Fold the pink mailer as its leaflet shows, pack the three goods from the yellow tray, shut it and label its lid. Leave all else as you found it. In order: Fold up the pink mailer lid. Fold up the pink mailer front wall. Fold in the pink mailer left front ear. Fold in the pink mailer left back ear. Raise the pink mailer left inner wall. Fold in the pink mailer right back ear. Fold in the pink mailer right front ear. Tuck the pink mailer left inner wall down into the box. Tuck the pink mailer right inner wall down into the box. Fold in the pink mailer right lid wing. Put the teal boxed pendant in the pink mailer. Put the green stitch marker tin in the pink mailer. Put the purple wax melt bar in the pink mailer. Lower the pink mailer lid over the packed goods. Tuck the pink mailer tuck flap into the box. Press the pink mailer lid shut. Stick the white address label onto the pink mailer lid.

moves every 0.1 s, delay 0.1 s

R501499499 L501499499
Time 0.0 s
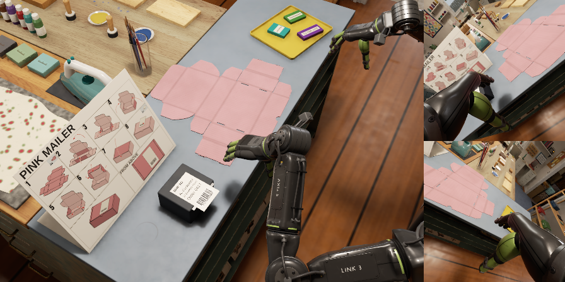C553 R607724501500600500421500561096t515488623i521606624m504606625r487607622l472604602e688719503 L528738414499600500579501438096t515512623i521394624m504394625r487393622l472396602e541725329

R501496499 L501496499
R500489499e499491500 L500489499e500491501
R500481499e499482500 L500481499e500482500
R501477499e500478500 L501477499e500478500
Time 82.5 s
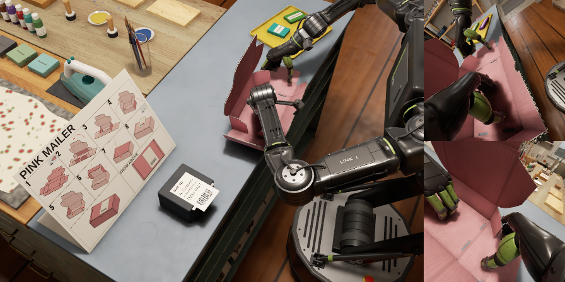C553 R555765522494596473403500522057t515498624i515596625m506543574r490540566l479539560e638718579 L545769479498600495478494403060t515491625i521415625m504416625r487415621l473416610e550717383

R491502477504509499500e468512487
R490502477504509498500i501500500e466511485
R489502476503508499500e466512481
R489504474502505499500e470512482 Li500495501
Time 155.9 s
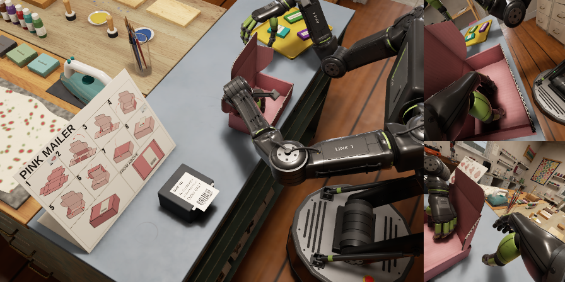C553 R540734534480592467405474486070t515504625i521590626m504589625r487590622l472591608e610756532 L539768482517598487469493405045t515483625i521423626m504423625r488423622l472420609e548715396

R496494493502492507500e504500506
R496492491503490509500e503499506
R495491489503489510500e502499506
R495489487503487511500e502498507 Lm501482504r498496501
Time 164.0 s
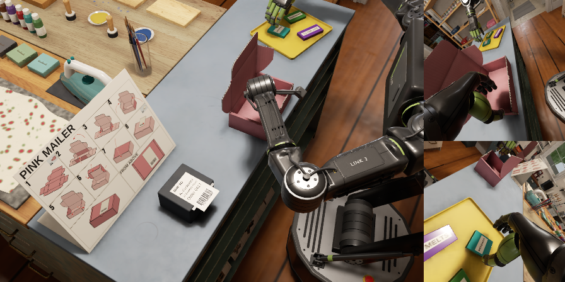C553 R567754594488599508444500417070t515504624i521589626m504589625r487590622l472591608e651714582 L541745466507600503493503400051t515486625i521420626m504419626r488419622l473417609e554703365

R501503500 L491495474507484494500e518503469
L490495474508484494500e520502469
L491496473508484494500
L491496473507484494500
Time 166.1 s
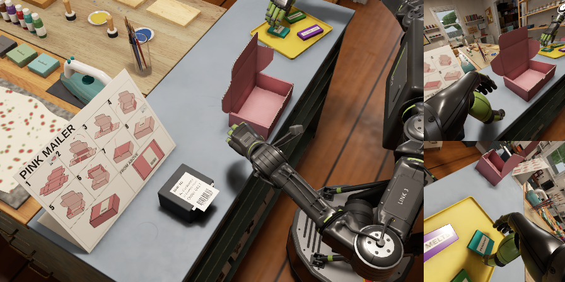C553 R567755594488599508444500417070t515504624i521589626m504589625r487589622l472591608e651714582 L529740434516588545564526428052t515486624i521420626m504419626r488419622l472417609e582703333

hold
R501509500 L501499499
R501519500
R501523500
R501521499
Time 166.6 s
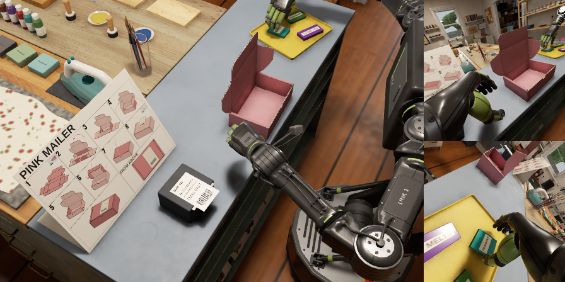C553 R567761594489599508443500418070t515504624i521589626m504589625r487589622l472591608e651716582 L529740434516588545564526428052t515486624i521420626m504419626r488419622l472417609e582703333

R501516499500500500500
R501510499
R501504499
hold
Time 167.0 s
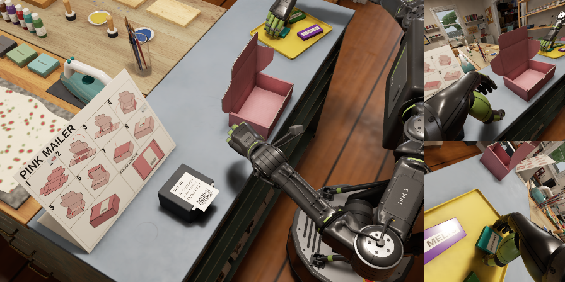C553 R567768594489599508443500418070t515504624i521589626m504589625r487589622l472591608e651718581 L529740434516588545564526428052t515486624i521420626m504419626r488419622l472417609e582703333

hold
Rt500507500i500495500m500494500r500494500l500494501
Rt500513500i500489500m500488500r500488500l500487501
Rm500488500r500488500l500487500
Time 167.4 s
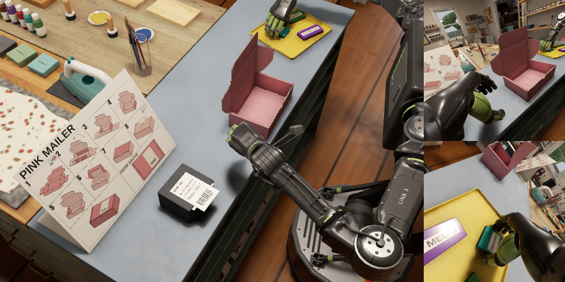C553 R567768594489599508443500418059t515510624i521585626m504583625r487583622l473585610e651718581 L529740434516588545564526428052t515486624i521420626m504419626r488419622l472417609e582703333

Rt500504500i500489500m500495500r500495500l500497500
Rt499498500i500495500m500501500l500498500
Rt499504500i500499500m500498500r500499500l500498500
Rt500515498i500496499m500496499r500498500
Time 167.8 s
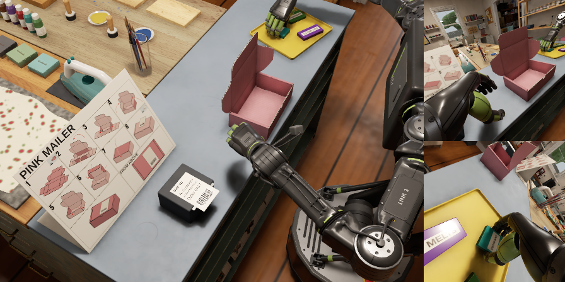C553 R567767594489599508443500418054t515511624i521579626m504580626r487578622l472578609e651718581 L529740434516588545564526428052t515486624i521420626m504419626r488419622l472417609e582703333

Rt502524496i500492498m500493498r500497499
Ri500491498
Rt501523496i500488498m500491498r500496499l500498500
R500497499r501497500
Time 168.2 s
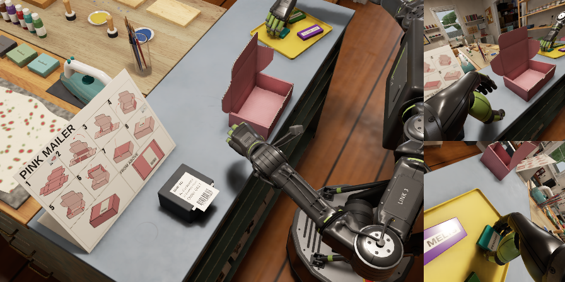C553 R567768594489599508443500418050t516515624i521580625m504579625r487578621l472576609e651718581 L529740434516588545564526428052t515486624i521420626m504419626r488419622l472417609e582703333

R500494500
R500490500t500522496i500488499
R501484499
R501479495
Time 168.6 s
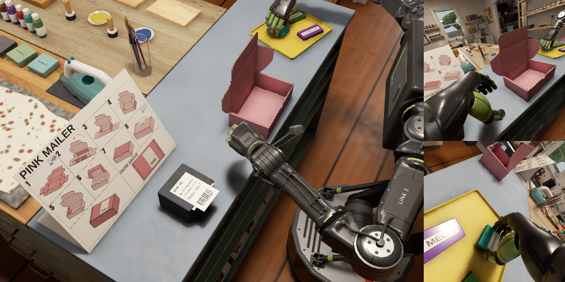C553 R567765594489599508443500418050t516514624i521579625m504579625r488578622l472575609e651717581 L529740434516588545564526428052t515486624i521420626m504419626r488419622l472417609e582703333

R503481477
R505486457501499500500
R508490448501498501500
R509490447501497502500
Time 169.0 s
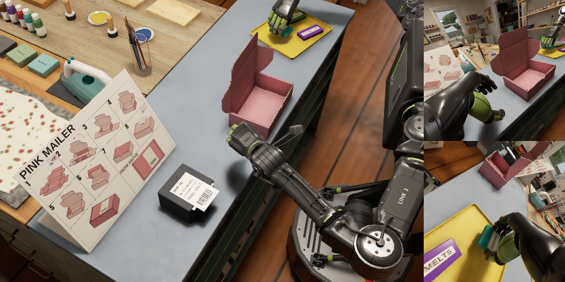C553 R568758582489599509444502417050t516514624i521579625m504579625r488578622l472575609e656714582 L529740434516588545564526428052t515486624i521420626m504419626r488419622l472417609e582703333

R510490447501496502500
R510490447502496502500e509489501
R509489448502497501500e505492501
R507488447501497501500e497499500
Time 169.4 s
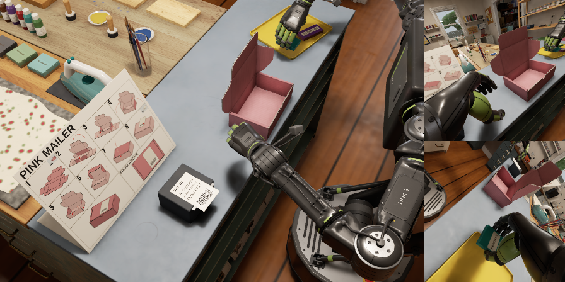C553 R572754559486598512449503414050t516514624i521579625m504579625r488578622l472575609e662709583 L529740434516588545564526428052t515486624i521420626m504419626r488419622l472417609e582703333

R505488447500497501500e491505500
R502488448500498501500
R497489448
R492489449499499500500
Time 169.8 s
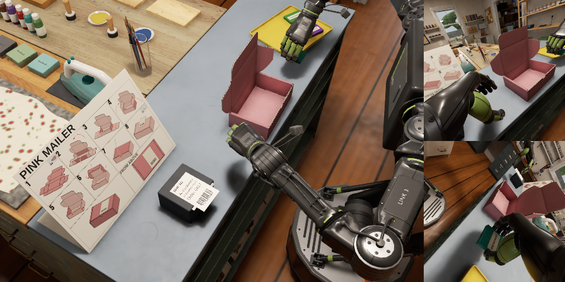C553 R573750536485598513452504413050t516514624i521579625m504579625r488578622l472575609e659711583 L529740434516588545564526428052t515486624i521420626m504419626r488419622l472417609e581703333

R485491451498499499500
R480493452498500499500
R475497454497500499500
R470500457497500499500
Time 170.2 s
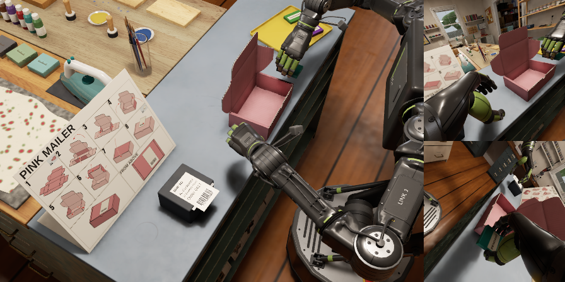C553 R564747512486599510452502412050t516514624i521579625m504579625r488578622l472575609e633723576 L528740434516588545564526428052t515486624i521420626m504419626r488419622l472417609e581703333

R467504460498500499500
R466507463
R467510468499500500500
R470510474
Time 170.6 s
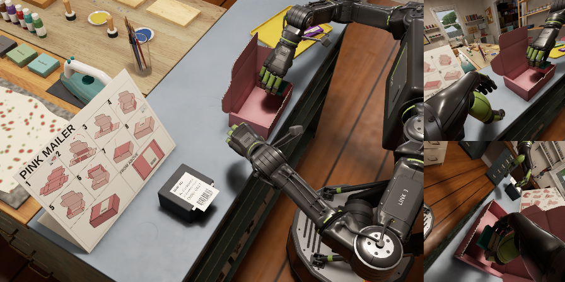C553 R551749497488599508453501412050t516514624i521579625m504579625r488578622l472575609e617727567 L528740434516588545564526428052t515486624i521420626m504419626r488419622l472417609e582703333

R480507484499500501500
R490504493t499522496m501492498r500497499
R497502499
R500500500
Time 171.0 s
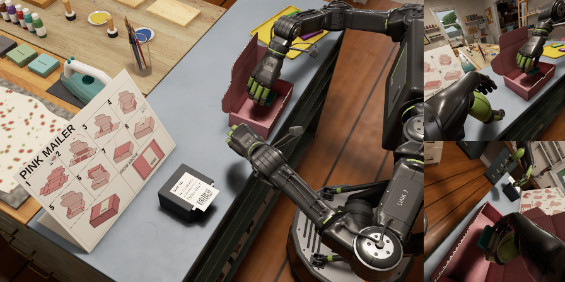C553 R542753491488599507453501412050t516514624i521579625m504579625r488578621l472575609e608730559 L529740434516588546564526428052t515486624i521420626m504419626r488419622l472417609e582703333

hold
hold
hold
hold
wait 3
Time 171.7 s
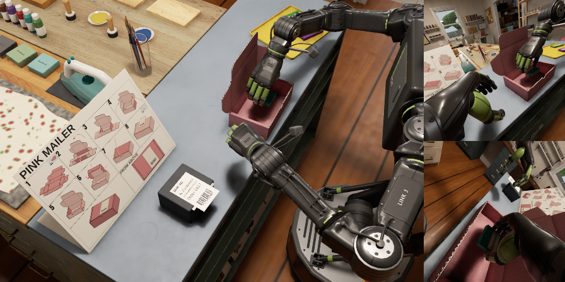C553 R542753491488599507453500412050t516514624i521579625m504579625r488578621l472575609e608730559 L529740434516588546564526428052t515486624i521420626m504419626r488419622l472417609e582703333

R501500502
hold
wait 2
R501511500
R501524499500499500500
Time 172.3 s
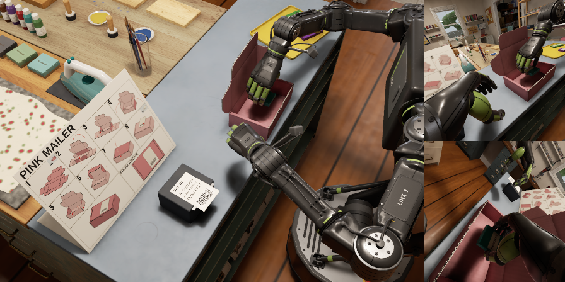C553 R542753491488599507452500412050t516514624i521579625m504579625r488578621l472575609e609731559 L528740434516588546564526428052t515486624i521420626m504419626r488419622l472417609e582703333

R502530499
R502528500
R502520501
R501511501t500517498i500491499m500494499r500498500
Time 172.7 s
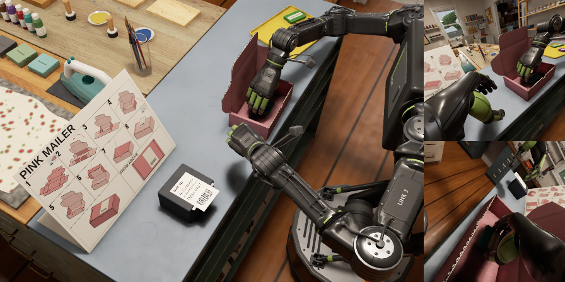C553 R542765491488599507453501412050t516514624i521579625m504579625r488578621l472575609e611735559 L528740434516588546564526428052t515486624i521420626m504419626r488419622l472417609e582703333

R501504500t500506500i500497500m500498500r500499500
Rt500499500i500501500m500501500r500501500l500501500
Rt500497500i500503500m500503500r500503500l500504500
R501499501t500496500i500505500m500505500r500506500l500506500
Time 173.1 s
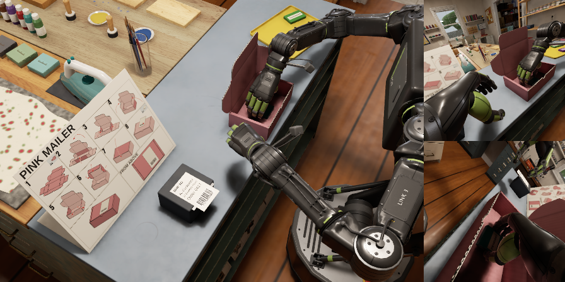C553 R542768491488599507453500412052t516513625i521580625m504579626r488578621l472575609e612736558 L529740434516588546564526428052t515486624i521420626m504419626r488419622l472417609e582703333

Rt500494500i500507500m500506500r500507500l500512500
Rt500496500i500504500l500510500
Rm500502500
R501498501t499500500
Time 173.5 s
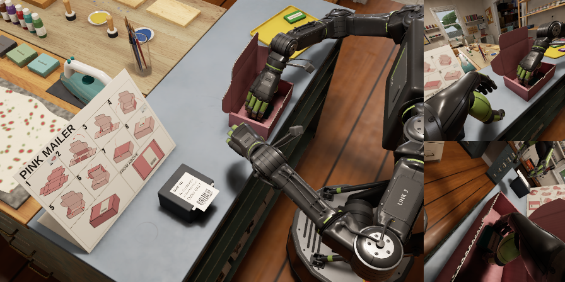C553 R542768491488599507453500412064t516507624i521586625m504586626r488585621l472588609e612736558 L528740434516588546564526428052t515486624i521420626m504419626r488419622l472417609e582703333

R501489501e497493502
R504479501500502500500r500501500l500501500e496489504
R517471505500508500500
R532466510500515500500
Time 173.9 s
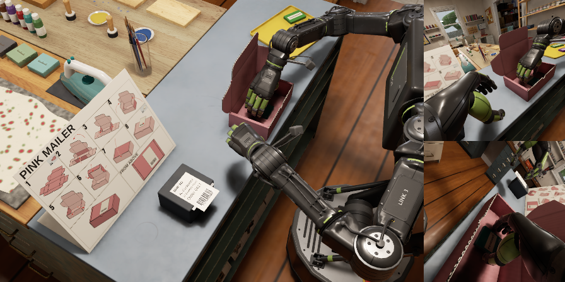C553 R543764491488599507452500412064t515507624i521586625m504586626r488586621l472589609e611734559 L528740434516588546564526428052t515486624i521420626m504419626r488419622l472417609e582703333

R538465515500518500500
R538468520500518499500
R536473525500519498500
R534477530500519498500
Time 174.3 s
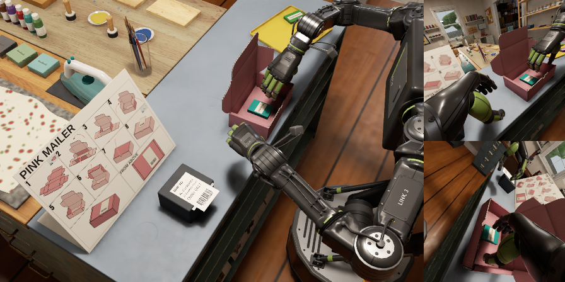C553 R558750497490599509432500426064t515507624i521586625m504586626r487587621l472589609e619729568 L529740434516588546564526428052t515486624i521420626m504419626r488419622l472417609e582703333

R531481535500519498500
R528485540499518498500
R524491544500518498500
R521495547500519498500
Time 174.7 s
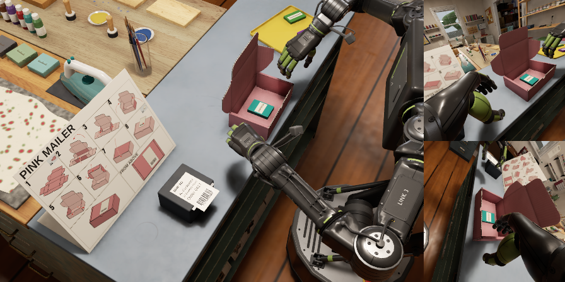C553 R571741511495599511414501448064t515507624i521586625m504586626r487587621l472589609e634721577 L528740434516588546564526428052t515486624i521420626m504419626r488419622l472417609e582703333

R517498549500519498500
R514501550500518499500
R511503550501518499500
R508505550501518499500
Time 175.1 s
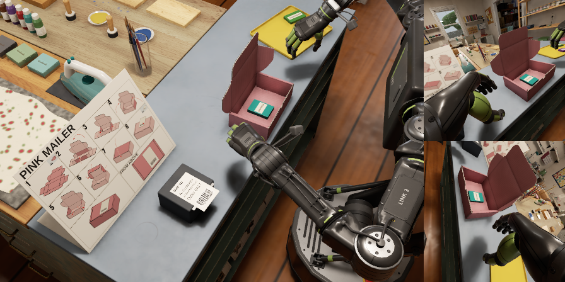C553 R580741535501599511403503478064t515507624i521586625m504586626r487587621l472589609e663707583 L529740434516588546564526428052t515486624i521420626m504419626r488419622l472417609e581703333

R505506550501518500500
R504507549501519500500
R502508547501519500500
R501509546501518500500
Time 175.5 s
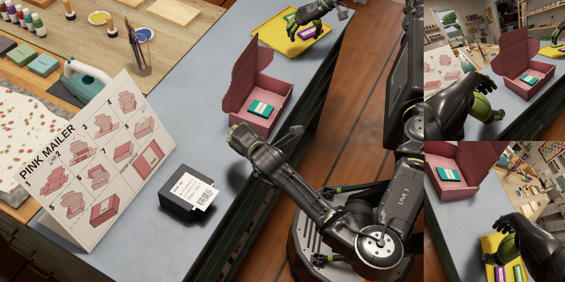C553 R582744557505599511400504506064t515507624i521586625m504586626r487587621l472589609e674696582 L529740434516588546564526428052t515486624i521420626m504419626r488419622l472417609e581703333

R500509545502518501500
R500508544502519501500
R500508543502519501500
R499508541502518500500
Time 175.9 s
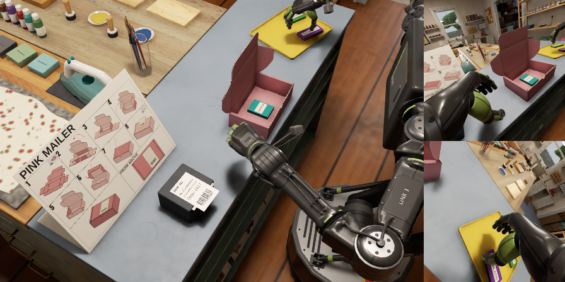C553 R582748577507599511406503534064t515507624i521586625m504586626r487587621l472589609e676694582 L529740434516588545564526428052t515486624i521420626m504419626r488419622l472417609e581703333

R499507539502518500500
R499507538502518501500
R500507537502518501500
R501506536502519500500
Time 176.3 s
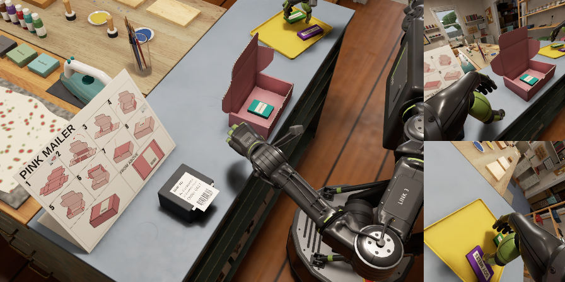C553 R581752595509599510419502558064t515507624i521586625m504586626r487587621l472589609e673698582 L529740434516588545564526428052t515486624i521420626m504419626r488419622l472417609e581703333

R502505535502519500500
R503504534501518501500
R504504531501516501500
R505503526501514500500
